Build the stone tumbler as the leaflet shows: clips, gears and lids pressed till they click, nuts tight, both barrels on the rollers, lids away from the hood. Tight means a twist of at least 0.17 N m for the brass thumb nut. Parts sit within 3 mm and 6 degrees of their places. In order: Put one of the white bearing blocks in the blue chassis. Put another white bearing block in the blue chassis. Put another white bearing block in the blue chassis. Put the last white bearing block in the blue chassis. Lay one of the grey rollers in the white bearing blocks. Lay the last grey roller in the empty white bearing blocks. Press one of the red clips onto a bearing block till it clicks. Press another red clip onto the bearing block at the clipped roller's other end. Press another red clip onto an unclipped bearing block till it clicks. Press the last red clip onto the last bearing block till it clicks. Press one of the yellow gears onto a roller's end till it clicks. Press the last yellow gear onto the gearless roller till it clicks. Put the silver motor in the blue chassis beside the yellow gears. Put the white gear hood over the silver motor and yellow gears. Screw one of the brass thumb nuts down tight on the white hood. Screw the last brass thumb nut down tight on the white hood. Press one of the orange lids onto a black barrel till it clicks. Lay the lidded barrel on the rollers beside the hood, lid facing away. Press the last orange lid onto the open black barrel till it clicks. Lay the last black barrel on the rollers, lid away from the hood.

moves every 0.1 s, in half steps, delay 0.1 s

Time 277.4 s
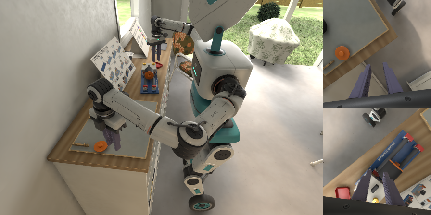C540 R496647560500600500417499444031e565600589 L450647368500600500581500441032e512598334

R498500499 L500500497 B500500468
B500500478
R498500499 L500500497 B500500488
hold
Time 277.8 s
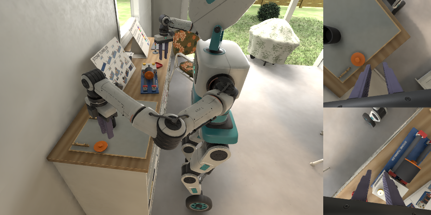C540 R506647567500600500413499451031e575600590 L444647379500600500576500434032e504598339

L501500498
R498500499
hold
hold
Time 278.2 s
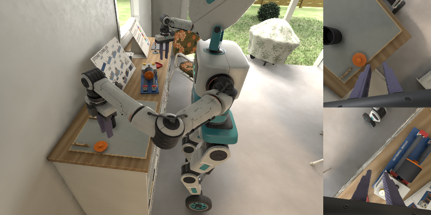C540 R506647567500600500413500451031e575600590 L444647379500600500575500434032e504598339

L482506514500494500500
L461514528500486500500
L447532539500480500500
L442548541500474500500
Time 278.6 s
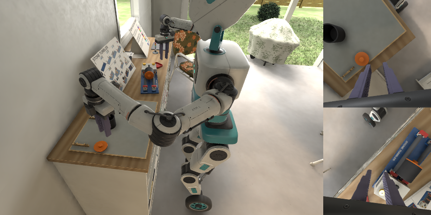C540 R506647567500600500413500451031e575600590 L438649383500600500580500440032e499599346

L447564535500472500500
L458576528499474502505
L472584519500478503500
L483582512500482503500
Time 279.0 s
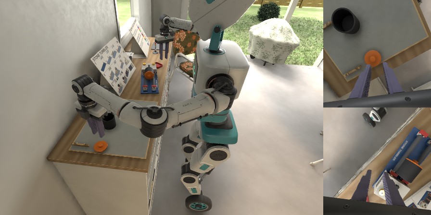C540 R506647567500600500413500451031e575600590 L428664390501600500590499457032e492605355

L491566505500488503500
L496546502
L500524500
L500508500
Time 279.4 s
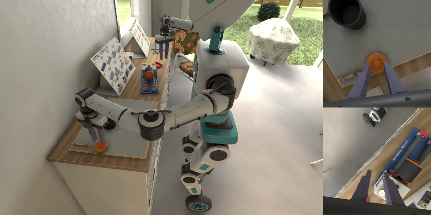C540 R506647567500600500413500451031e575600590 L426677391500600500593500463037e492610356

hold
hold
L498512499
L498524499
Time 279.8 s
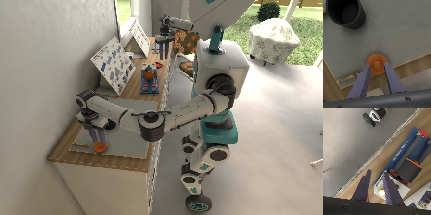C540 R506647567500600500413500451031e575600590 L426678391500600500593500463037e492610356

L500528500
L500524500
L500516500
hold
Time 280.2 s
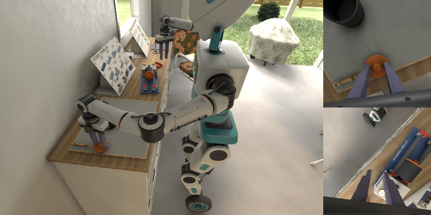C540 R506647567500600500413500451031e575600590 L426683391500600500593500463037e492612356

hold
L500498500500498500463
hold
L500500500500500500500
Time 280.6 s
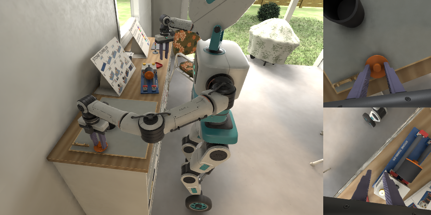C540 R506647567500600500413500451031e575600590 L426683391500600500593500464035e492612356

L500500500
hold
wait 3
L500480503
L501460511
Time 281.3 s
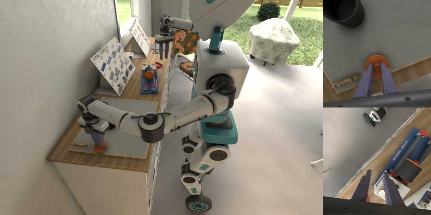C540 R506647567500600500413500451031e575600590 L426682391500600500593500464020e492612356

L502442527
L504434544
L504438564
L506448581
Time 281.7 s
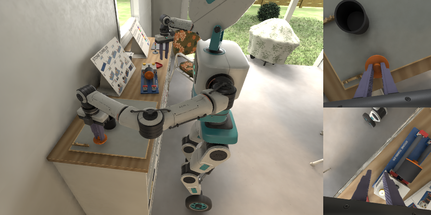C540 R506647567500600500413500451031e575600590 L426670398500600500593500464020e490606360

L507462592
L508474595
L506488591
L506498581
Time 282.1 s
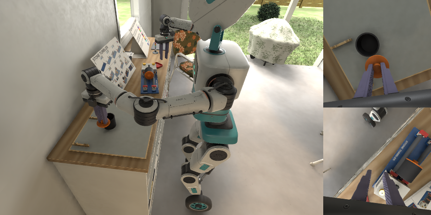C540 R506647567500600500413500451031e575599590 L428662418500600500593500464020e485603373

L504508556
L503514532
L502512514
hold
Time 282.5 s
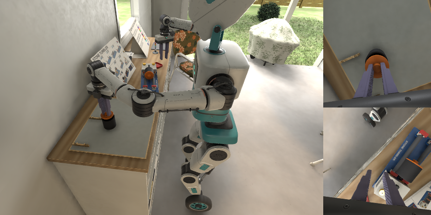C540 R506647567500600500413500451031e575600590 L429664429500600500593500464020e484604379

hold
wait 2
L500502500
L500506500
L498512499
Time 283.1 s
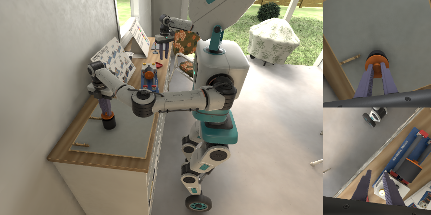C540 R506647567500600500413500451031e575600590 L429665429500600500593500464020e484604379

L498516499501500498500
L500518500
L502514501
L500508500
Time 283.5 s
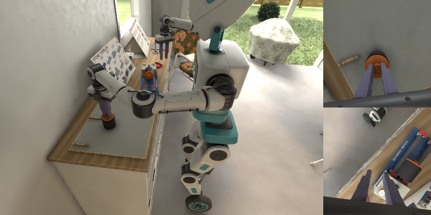C540 R506647567500600500413500451031e575600590 L429668429501600501593499464020e484606379

hold
hold
L500510500
L500514500
L498522499
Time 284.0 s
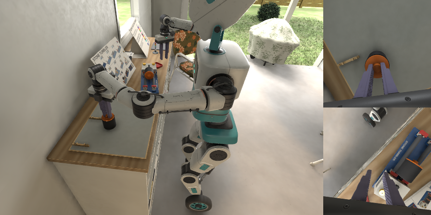C540 R506647567500600500413500451031e575600590 L429668429500600501593500464020e484606379

L498528499500500500500
L500532500
L498534499
L500528497
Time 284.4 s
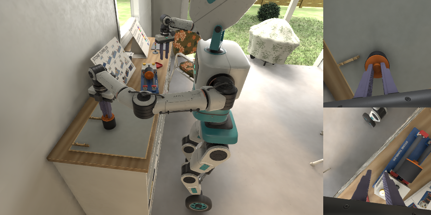C540 R506647567499600500413499451031e575600590 L429669429500600501593501464020e484606379

L500522497
L498510499
L498500499
L498492499
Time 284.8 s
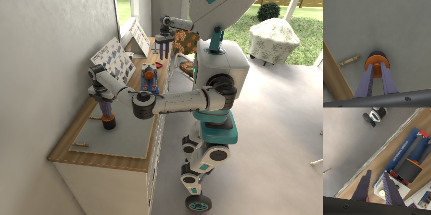C540 R506647567500600500413500451031e575600590 L429668429500600501593500464020e484606378

L500488500
L502488501
hold
hold
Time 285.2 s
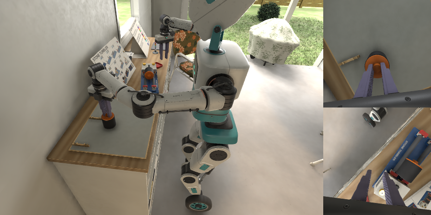C540 R506647567500600500413500451031e575600590 L429667429500600501593500464020e484605379

hold
L500506500
L500514500500500500511
hold
hold
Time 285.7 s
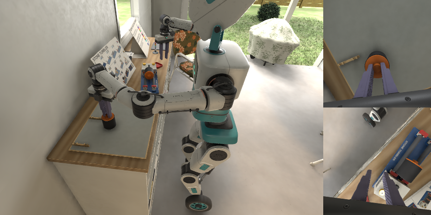C540 R506647567500600500413500451031e575600590 L429668429500600501593500464020e484606378

hold
hold
L500492500496500502500
L500484503492500504514
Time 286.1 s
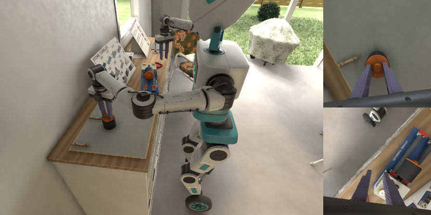C540 R506647567500600500413500451031e575600590 L429668429500600500593500464031e484606379

L503482510484500508500
L504488511475500509513
L506496512470500509500
L507500513469500511513
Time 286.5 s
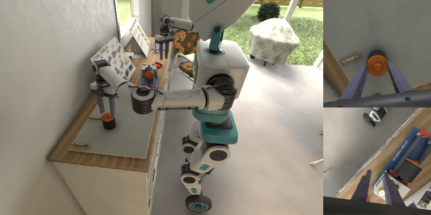C540 R506647567500600500413500452031e575600590 L429665431495599486593500464058e483602386

L506502515467500513500
L505502514467500513512
L505506514469500514500
L504506511469500514507
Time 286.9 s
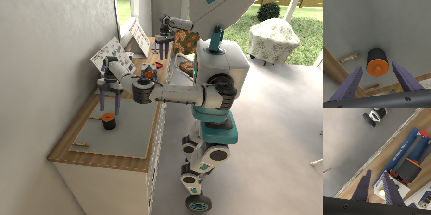C540 R506647567500600500413500451031e575599590 L431666434486592462593499464083e483601399

L504506508474500510500
L502506507481500508500
L500506503489500504500
hold
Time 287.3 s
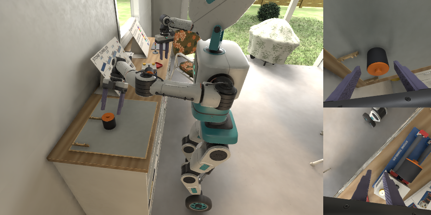C540 R506647567500600500413500451031e575600590 L431667436480582447593500464090e484603409

hold
hold
L498510493
L497520485500502500500
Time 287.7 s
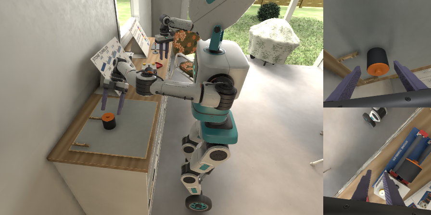C540 R506647567500600500413500451031e575600590 L431668435479582447593500464090e484603408

L493530479
L493534477
L491534475
L492532478
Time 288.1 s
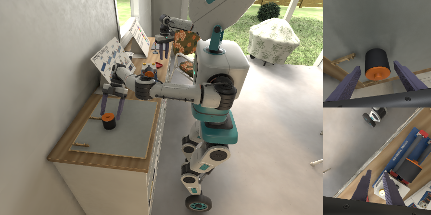C540 R506647567500600500413500451031e575600590 L430675430479582447593500463090e484606404

L494526482
L494522488
L498512493
hold
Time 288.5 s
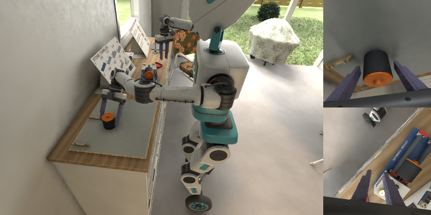C540 R506647567500600500413500451031e575600590 L428680427479582447593500463090e483609402

hold
L499498502500500500460
L500500500500500500460
L500500500500500500460
hold
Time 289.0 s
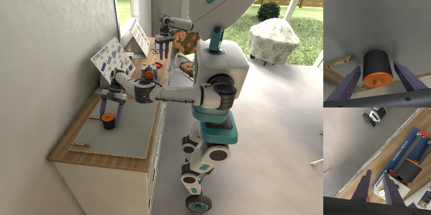C540 R506647567500600500413500451031e575600590 L428680428479582447593500463090e483609402

L500500500500500500460
L500500500500500500460
L500500500500500500490
L500500500500500500490
L500500500500500500490
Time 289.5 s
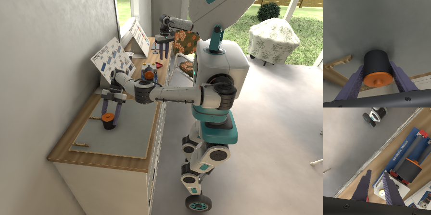C540 R506647567500600500413500451031e575600590 L428679427479582447593500463068e483609402

hold
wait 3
L502484507503500500500
L506466515507498498500
L517454531515496497500
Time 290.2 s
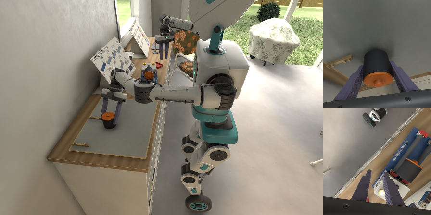C540 R506647567500600500413500451031e575600590 L429676429480583449593500464069e483607402

L528452549522494497500
L535458565531492496500
L541468578535492494500
L542476583535492494500
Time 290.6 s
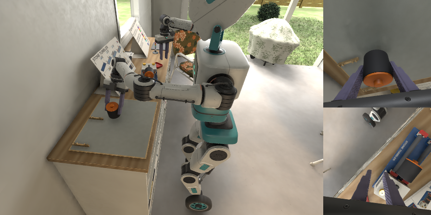C540 R506647567500600500413500451031e575600590 L436667443484593467595505469069e483602399

L544482587535492494500
L545486588536492493500
L547488587536492493500
L545490586535492494500
